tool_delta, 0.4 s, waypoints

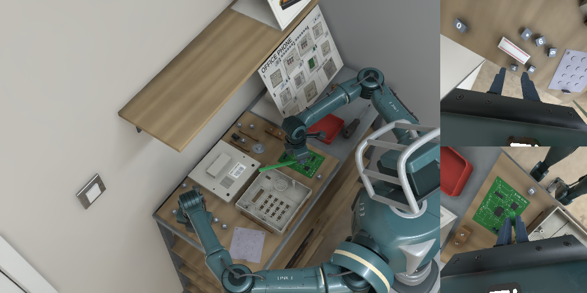R 175 1547 996, 18 98 5, 26 0 -97, 10. L -192 1570 740, 1 100 0, 95 -1 -30, 33. Base. Camera 1639, -6 82 57, 100 8 0

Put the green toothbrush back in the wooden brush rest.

R592390518505500477490 L500500500 B500500500
